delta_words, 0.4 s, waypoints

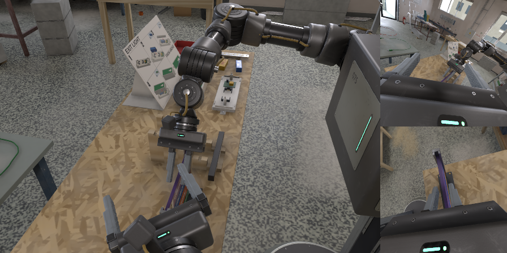R -37 569 514, -15 77 -63, -97 0 23, 25. L -68 365 310, -36 7 93, 91 -19 37, 110. Base. Camera 1570, 0 62 78, 100 1 0

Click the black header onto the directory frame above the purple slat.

R right 29 up 40 away 64 tipaway 0 open 6 L right 0 B500500500
